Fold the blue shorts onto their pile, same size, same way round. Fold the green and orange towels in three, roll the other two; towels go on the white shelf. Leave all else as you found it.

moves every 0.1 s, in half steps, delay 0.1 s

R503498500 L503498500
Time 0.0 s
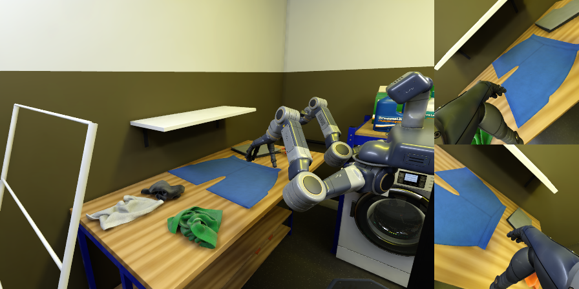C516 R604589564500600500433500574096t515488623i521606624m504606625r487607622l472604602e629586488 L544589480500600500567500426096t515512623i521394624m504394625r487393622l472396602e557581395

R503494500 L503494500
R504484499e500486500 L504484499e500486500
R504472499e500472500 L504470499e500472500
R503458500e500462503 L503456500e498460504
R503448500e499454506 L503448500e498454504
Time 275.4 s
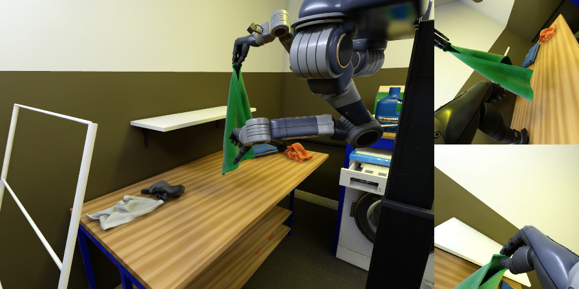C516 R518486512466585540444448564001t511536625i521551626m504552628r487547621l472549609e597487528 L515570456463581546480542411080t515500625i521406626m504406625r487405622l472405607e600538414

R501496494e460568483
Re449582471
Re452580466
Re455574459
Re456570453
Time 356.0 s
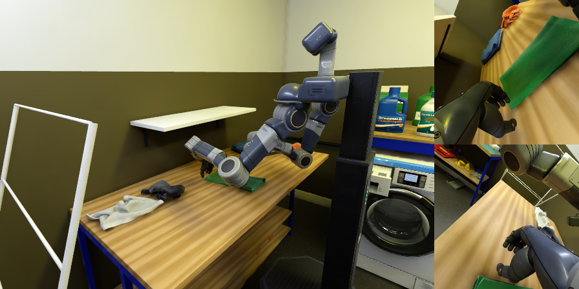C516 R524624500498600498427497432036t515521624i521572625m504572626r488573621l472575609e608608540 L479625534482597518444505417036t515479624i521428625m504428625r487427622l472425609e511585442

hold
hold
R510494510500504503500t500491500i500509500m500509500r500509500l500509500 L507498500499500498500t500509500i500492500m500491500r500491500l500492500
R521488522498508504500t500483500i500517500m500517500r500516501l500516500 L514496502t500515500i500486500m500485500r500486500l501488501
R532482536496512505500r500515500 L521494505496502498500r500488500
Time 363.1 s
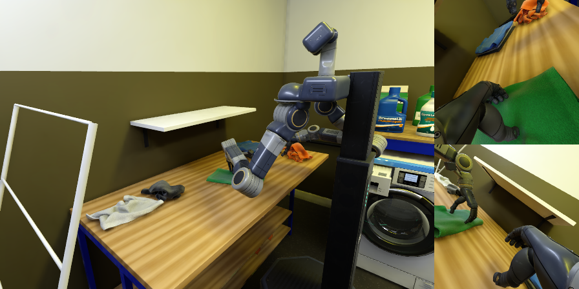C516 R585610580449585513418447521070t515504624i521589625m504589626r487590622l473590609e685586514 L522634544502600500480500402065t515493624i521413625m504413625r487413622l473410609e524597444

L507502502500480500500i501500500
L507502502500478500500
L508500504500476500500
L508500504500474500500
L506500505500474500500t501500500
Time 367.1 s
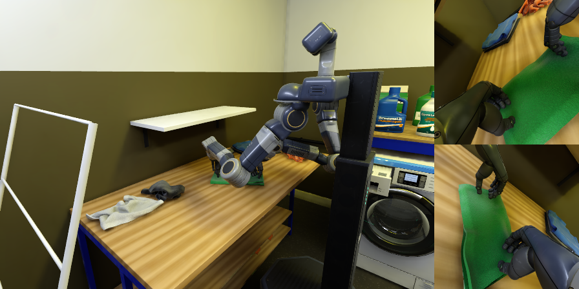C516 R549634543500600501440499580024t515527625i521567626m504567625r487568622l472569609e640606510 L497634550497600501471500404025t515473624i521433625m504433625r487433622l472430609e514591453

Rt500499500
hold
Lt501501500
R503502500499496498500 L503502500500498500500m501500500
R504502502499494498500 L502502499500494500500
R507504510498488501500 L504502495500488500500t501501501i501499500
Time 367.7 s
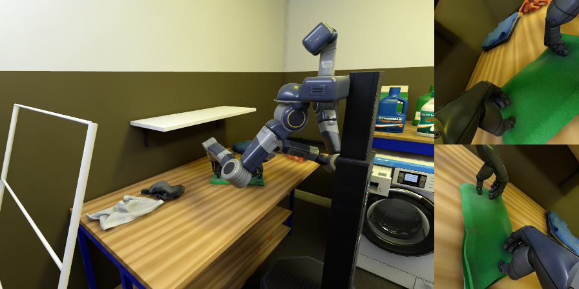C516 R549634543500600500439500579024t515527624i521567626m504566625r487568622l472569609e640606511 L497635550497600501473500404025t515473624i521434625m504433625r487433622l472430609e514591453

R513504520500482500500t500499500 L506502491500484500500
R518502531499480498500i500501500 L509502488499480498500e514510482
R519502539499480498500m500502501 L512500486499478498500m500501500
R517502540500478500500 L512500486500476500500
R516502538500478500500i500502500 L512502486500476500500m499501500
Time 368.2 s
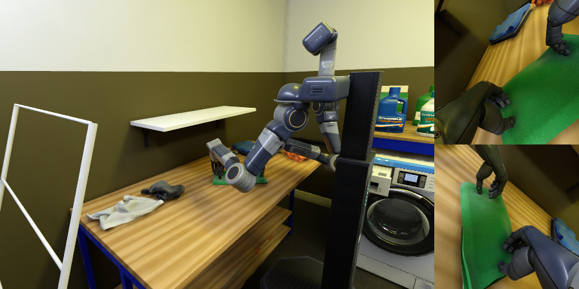C516 R552634551500600500425500566025t515526624i521566625m504566625r487568622l472569609e645609518 L499635547497600501492501400025t515473625i522433625m505433625r487433622l472430609e519595448

R515502536500478500500 L514502485499478498500
R512502536500478500500m500503501 L514502485499478498500i499500500
R509502533502480499500 L515502486499478498500
R510502530502482499500 L513500488497480500500
R508502524500484500500 L511500492497484500500
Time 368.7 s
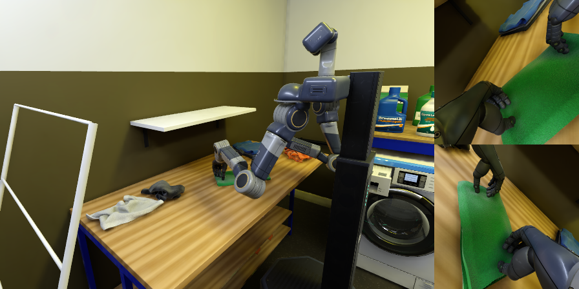C516 R554634559500600500414500551025t515526624i521567625m504567625r487568622l472569609e646609520 L502635543498600500512500401025t515473625i521433625m504433625r487433622l472430609e527600445

R504502519500488500500 L510502493500488500500t500502500
R504502512 Lm501500500
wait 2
Rt499500500
Li501500500
R502502503i500500501
R503502508500494500500 L506502495499494498500m500499501
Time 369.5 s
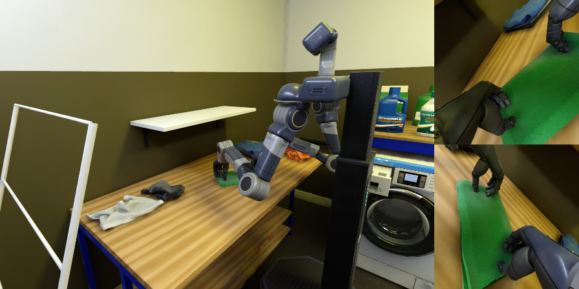C516 R555634562500600500411500546025t515527624i521567625m504567625r487568622l472569609e645610521 L503635543498600500517501401025t515473624i521433625m504434625r487433622l472430609e530602445

R504502515500490500500m500502502 L510502493499490498500
R503502525500486500500 L516502491500486500500m499499500
R504502529502482499500 L520502490500480500500e532514496
R503502530502478499500 L524502489499478498500e539516499
R502504533500476500500i499501500 L526502488499476498500e548520504
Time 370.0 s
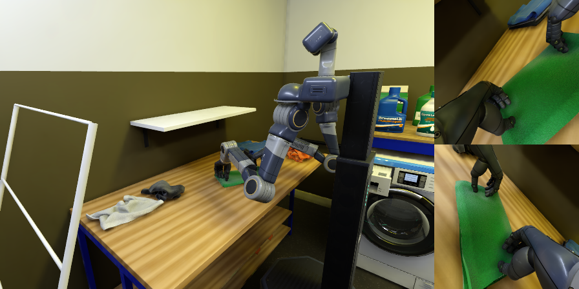C516 R555634566500600500406500534025t515527624i521567626m504567626r487568622l472569609e643611526 L506635541499600500530501405025t515473624i521433625m504433625r487433622l472430609e538605444

R501502534500476500500m499503500 L526502488499476498500i499500501
R499502533500476500500 L527502490499476498500
R498502531500476500500 L528502491499476498500
R498502531500478500500 L528502491500476500500t501502500
R497502530502478499500 L528502491500476500500
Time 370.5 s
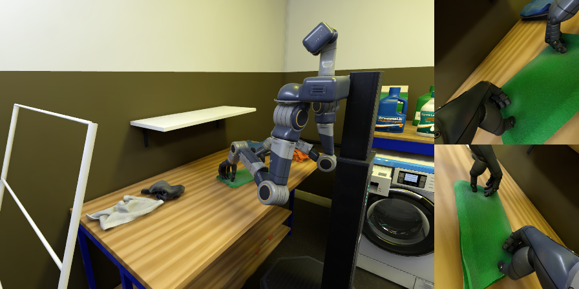C516 R554634575500600500401500512025t515527624i520567626m504567625r487568622l472569609e639613537 L513635538500600500551501414025t515473624i520433626m504433625r487433622l472430609e552610446

R497502527502480499500 L527500493499478498500
R497502520500484500500i501500500 L524500495499484498500i501500499m501500500
R498502514500488500500i501500499 L518502497500488500500
R500502510m500501501 L509502496500492500500t500501500
hold
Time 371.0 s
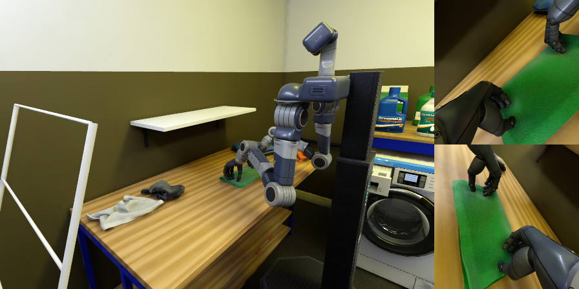C516 R553634580500600500400500498025t515527624i521566625m504568625r487568622l472569609e637613545 L519635537500600501564501423026t515474624i521433625m504433625r487433622l472430609e554610444

R501502502 Lm500501501
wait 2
Ri499501501m501501500
B498500500
Lt500500501i499501500 B490500500
Lm499500499 B477500500
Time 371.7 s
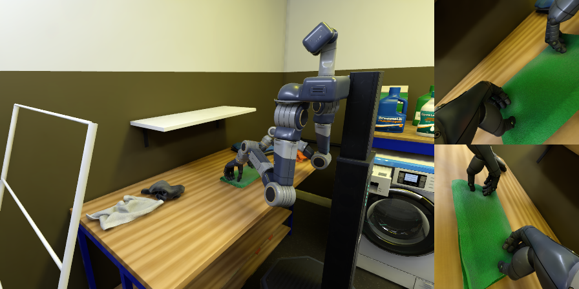C516 R553634580500600500400500498025t515527624i521567625m504568625r487568622l472569609e639613544 L519635536500600501564501423026t515473624i521433625m504433626r487433622l472430609e555610443

B463500500
Rm500499500 B452500500
Lt500502500 B445501500
Ri501499500 B441501500
Rt501499500 Lt499502500i501501500 B440500500
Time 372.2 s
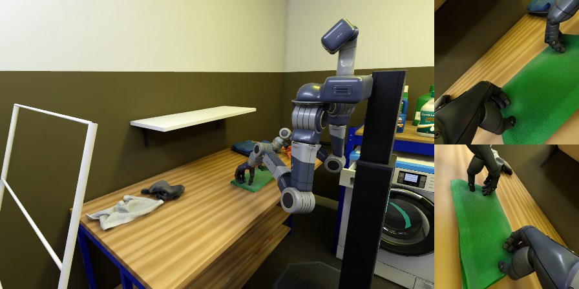C516 R572634564500600500400500498025t514527624i520567625m504568625r487568622l472569609e659613526 L538635520500600501564501423025t515473625i520433625m503433625r487433622l472430609e575610425

R500504500500498500500m499499500 Lm501500500 B443500500
B449501500
B457501500
R498502501m500499500 B468500500
Lt500501500 B481500500
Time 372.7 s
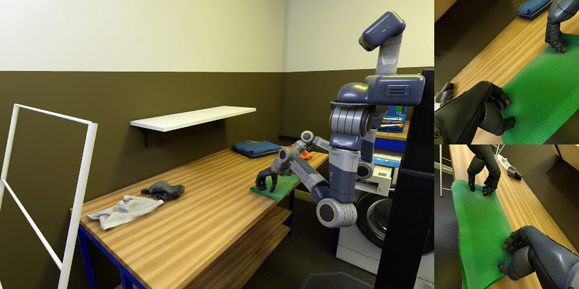C516 R593634545499600500400499497025t515527624i521567625m503567625r487568622l472569609e678613509 L559635501500600501564501423025t515473625i521434625m504433625r487433622l472430609e595610409

hold
Li499500500
hold
Rm501500500
Li500499500
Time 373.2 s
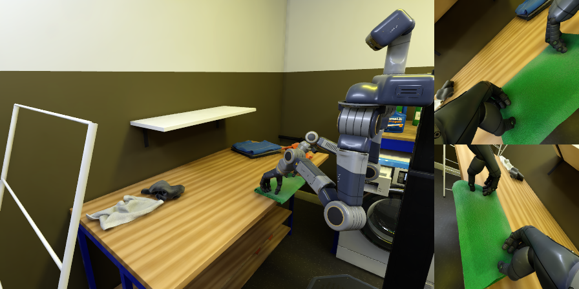C516 R595634543500600500400500497024t515526624i521565625m504566625r487568622l472569609e679613508 L561635500500600501564500423026t515474625i521434625m504434625r487433622l472430609e596610408

Ri499502501m500501501 Lt500499500i500498500m499499501
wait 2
Ri500502500
hold
R502500499 L502500499i501499501
Rm500501500
R502498499i500502500 L502496499501500502500
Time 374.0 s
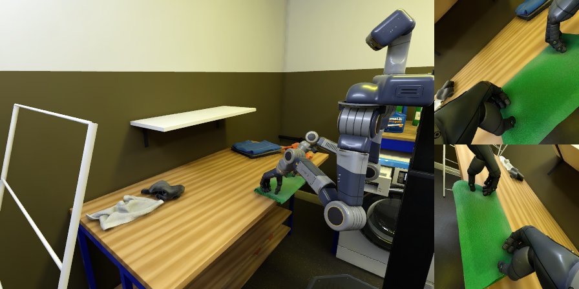C516 R595634543500600500400500497025t515527624i521566625m504566626r487568622l472569609e680613508 L561635499500600501564501423025t515473624i521433626m504433626r487433622l472430609e596610407

R503490498501502504500t499500501 L502488499502500503500m501499500
R505482496500504507500 L503482498506502505500
R505478496500504510500 L505478496506502505500i500501500
R505476496500504510500t500500499i500499500 L505476496506502505500m500501500
R505476496500504510500 L505476496506502505500
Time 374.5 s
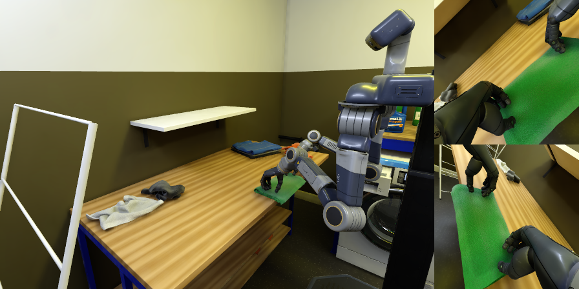C516 R596630543494600500400494500026t514526625i521568625m504567625r487568622l472569609e680613504 L561631499496600505563506423026t515473624i522433626m504432626r487433622l472430609e594609404

R505480496500504507500 L505480496506502505500
L503490498
hold
hold
hold
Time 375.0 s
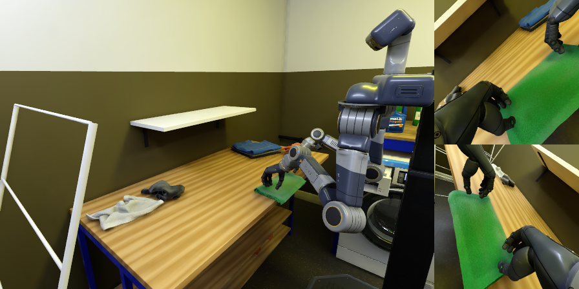C516 R596627542490600500401490502026t515526624i521567625m504567625r487568622l472569609e681613502 L562628499494599508562510422025t515473624i521433626m504433626r487433622l472430609e592608402

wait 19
R502498499500500503500t500499500i500502500m500501500r500501500l500502500 L503498498501500502500
R506492495500502507500t500490500i500510500m500510500r500510500l500510500e524498499 L505492494505500504500t500508500i500491500m500491500r500492500l500492500
R514486489501506512500t500482500i500518500m500518500r500516500l500518500e554496505 L510486490510502507500t500517500i500483500m500483500r500484500l500484500e473478460
R524480482504508522500t501476500i500523500m500523500r500522500l500522498e597488510 L516482485515504514500t500523500i499477499m500478500r500478500l499478498e459462441
R537474483507514530500i500517500m500517500r500517500l500516497 L523482481519504516500t500519499i499481499m500481499r500481500l500483497e456450431
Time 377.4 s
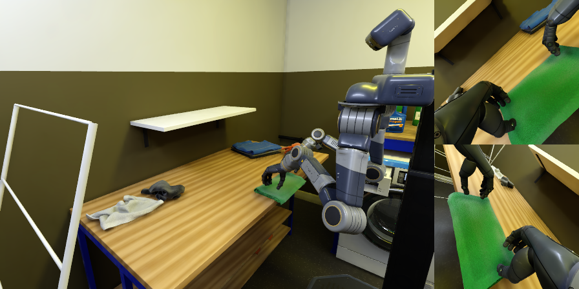C516 R596627540487599498401487503053t515513624i521581626m504581626r487581622l472584610e683613499 L563626498489599514561517423050t515485625i521420626m504420626r487421622l472417610e587603394

R551468485511516539500r500510499 L526482478522504516500e464442427
R558464492516518545500 L528486477525506517500t500505500i500496500m500495500e468438434
R558462502519518546500 L526494478521506515500e438432456
R546466501516514538500 L523502483512504509500e386420497
R524488492505508524500e583444511 L514500492509502506500e347406549
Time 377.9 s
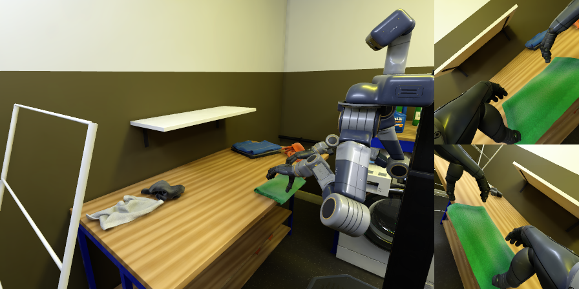C516 R604621535460591507409460512080t515499624i521594626m504594626r487595621l472596607e719600501 L569622492477591533553540425081t515501624i521405625m504405625r487406622l472405607e569584381

R508502491501506514500e542468503 L500496500508500504500e384428558
R502502493e517486503
hold
hold
hold
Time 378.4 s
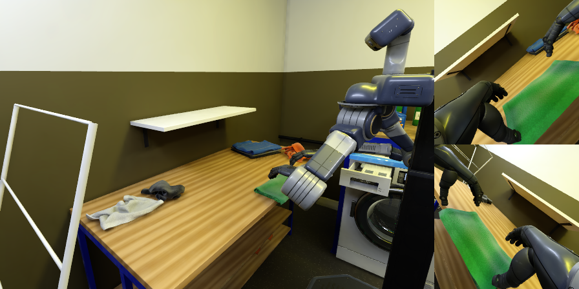C516 R605621534453588509414452515080t515499624i521594626m504594626r487595621l472596607e725596501 L569622492474589537551545427081t515501625i521406625m504405625r487406622l472405607e554575388

hold
R508502494501500504500
R516502485503502510500 L500498500
R523506478503506518500
R528510474505508524500
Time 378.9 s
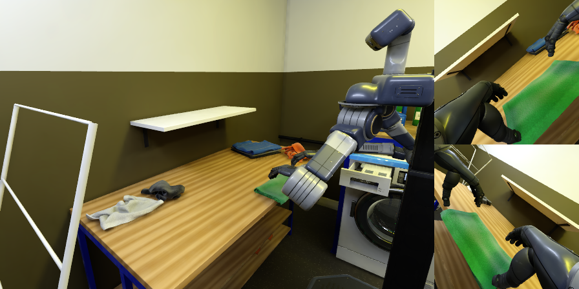C516 R607621532448585511417447515080t515499624i521594626m504594626r487595621l472596607e731590501 L569622492475589537552545427081t515501625i521406625m504405625r487406622l472405607e554575388

R531516475506508525500
R531524477507510527500
R527528480506510528500
R523528481506510528500
R518530484506510528500 L502500499
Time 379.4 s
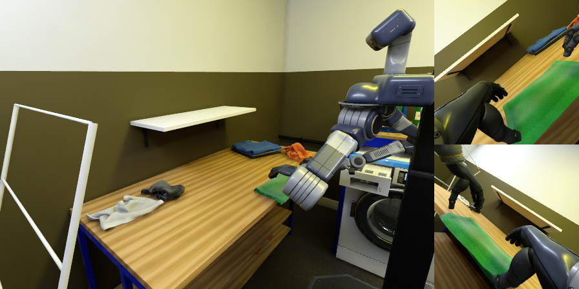C516 R614627526430569520434427518080t515499624i521594626m504594626r487595621l472596607e738580512 L570621492474589537551545427081t515501625i521406625m504405625r487406622l472405607e554575388

R515534486506510528500
R512538489507508527500
R507540492509506523500
R505534496509504518500
R503526498505504514500e474526505
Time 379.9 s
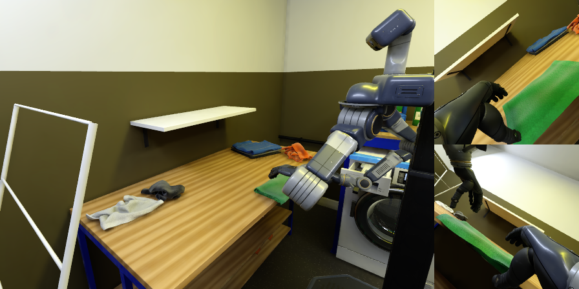C516 R617636523418548530455413517080t515499624i521594626m504594626r487595621l472596607e731589513 L570622492474589537551545427081t515501625i521406625m504405625r487406622l472405607e554575388

R502516499e484514505
Re496506501
R502500499500500500500
R502498499
hold
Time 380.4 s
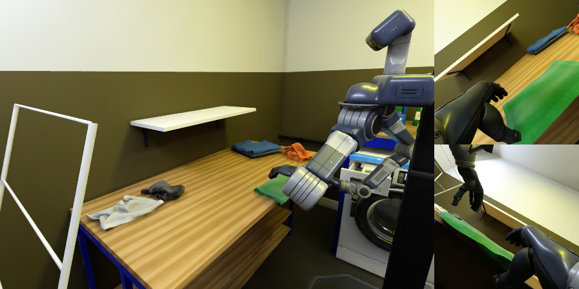C516 R617639523416544532459410516080t515499624i521594626m504594626r487595621l472596607e729591513 L570622492474589537551545427081t515501625i521406625m504405625r487406622l472405607e554575388

L501498502
L502496509503502500500
L500494517
L500492527506502501500
L499488536508502501500e508524514
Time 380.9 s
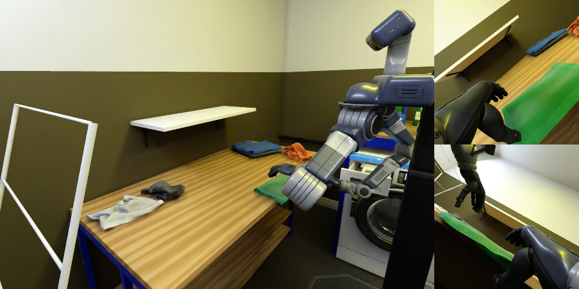C516 R617639523416544532459410516080t515499624i521594626m504594626r487595621l472596607e729591513 L569620496475588539550547427081t515501625i521406625m504405625r487406622l472405607e554577391

L499484543511504502500e515530516
L500482550511504502500e515536521
L497478557511504502500e520540527
L495474561513502500500e524544529
L492472563514502499500e531548532
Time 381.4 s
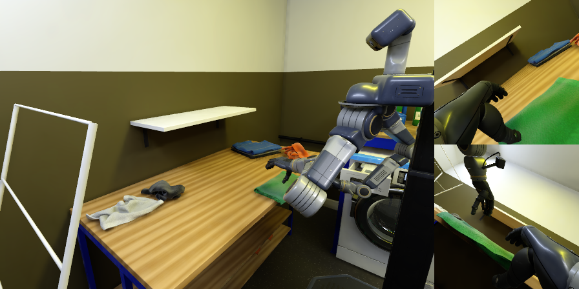C516 R617639523416544532459410516080t515499624i521594626m504594626r487595621l472596607e729591513 L569615512475584549548554431081t515501625i521406625m504405625r487406622l472405607e559587397

L490470564517500500500e538550534
L486470562516498498500e543550538
L482472560515498496500e550552540
L479476555515496494500e557552540
L475484551514494492500e567548540
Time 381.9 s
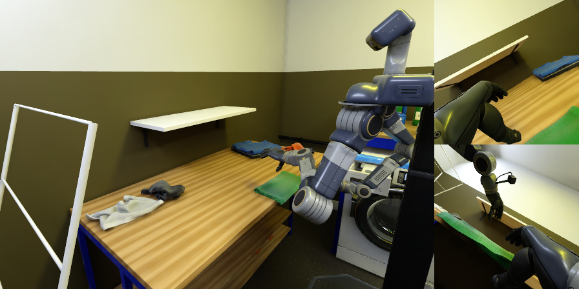C516 R617639523416544532459410516080t515499624i521594626m504594626r487595621l472596607e729591513 L564607529477577560551562440081t515501625i521406625m504405625r487406622l472405607e571601408

L472494543513492490500e576544539
L471508534510492490500e583540538
L471520524509490486500e589536536
L470530513510486483500e595528531
L471536501511486482500e597520527
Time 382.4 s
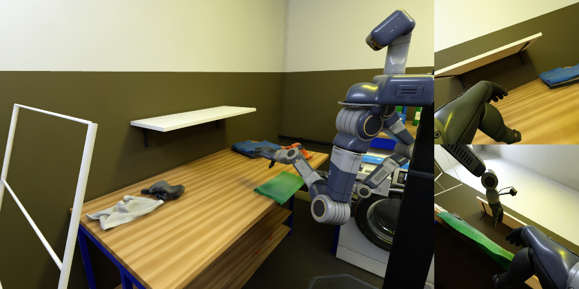C516 R617639523416544532459410516080t515499624i521594626m504594626r487595621l472596607e729591513 L556611539481574565564559451081t515501625i521406625m504405625r487406622l472405607e594611418

L478534491513486483500e598514522
L490526487515490486500e595506517
L507518490519498496500e590498511
L524516492519504506500e583492501
L534518485520506513500e577488493
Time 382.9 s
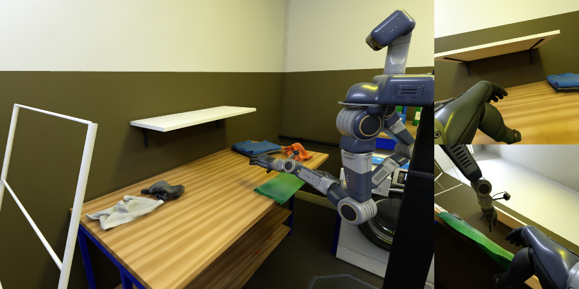C516 R617639523416544532459410516080t515499624i521594626m504594626r487595621l472596607e729591513 L556618537484565574570560463081t515501625i521406625m504405625r487406622l472405607e619612421

L536522471516504515500
L539526459513504518500
L539532449510502520500e560478470
L539536439507500520500e555474467
L538538430503500520500e550472463
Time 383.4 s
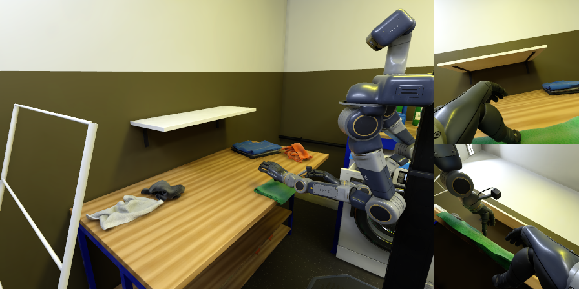C516 R617639523416544532459410516080t515499624i521594626m504594626r487595621l472596607e729591513 L566625526476552582558575469080t515500625i521406625m504405625r487406622l472405607e637606414

L536538424500500520500e542472459
L535540419498500521500e535472459
L533542416495500521500t496513498e529472459
L530542416493500520500t493521498e525472459
L527540418490500520500t490531498e519474461
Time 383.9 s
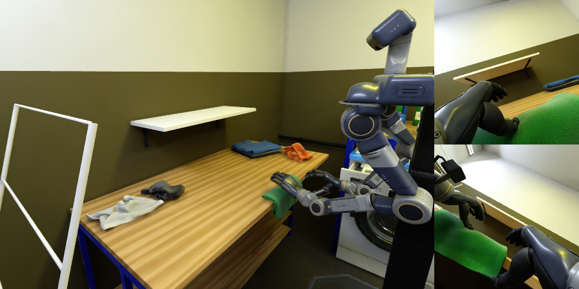C516 R618639523416544532459410516080t515499624i521594626m504594626r487595621l472596607e729591513 L575632504466546582541586469057t523477624i521406625m504405625r487406622l472405607e647598403

L522538422489500518500t487537497e514476465
L514514435495500521500t495513498e507480470
L514508442496500518500t501496501e507480472
L514504448495502514500t503491502e505482476
L511502457497502512500t503492501e503486480
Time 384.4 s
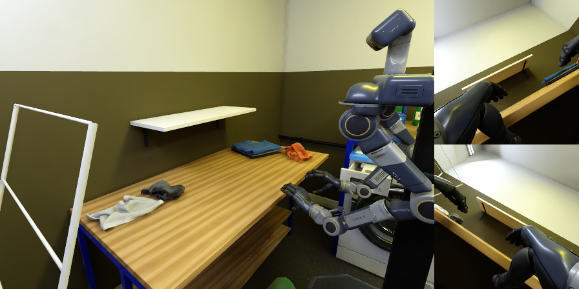C516 R617639523416544532459410516080t515499624i521594626m504594626r487595621l472596607e729591513 L580638485458545579526589463084t514505624i521406625m504405625r487406622l472405607e650592394

L506502468499502508500
L503502478499500506500
L502500489
hold
hold
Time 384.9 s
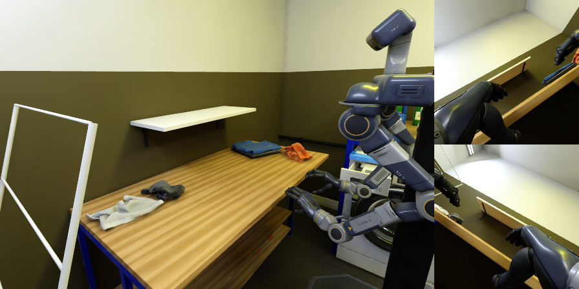C516 R618639523416544532459410516080t515499624i521594626m504594626r487595621l472596607e729591513 L581638480456544579521590462080t515500624i521406625m504405625r487406622l472405607e650590392

hold
hold
L498500501
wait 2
R500502500498500494500
R500506500496500488500
R503512500493500483500
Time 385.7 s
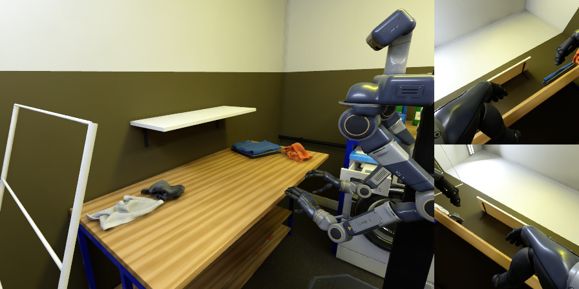C516 R618639523418547532456412517080t515499624i521594626m504594626r487595621l472596607e730590513 L581638480456544579521590462080t515500624i521406625m504405625r487406622l472405607e650590392

R501514502491500477500
R500516503491500474500
R501518502490500473500
R501518502489500471500
R500518500490500470500
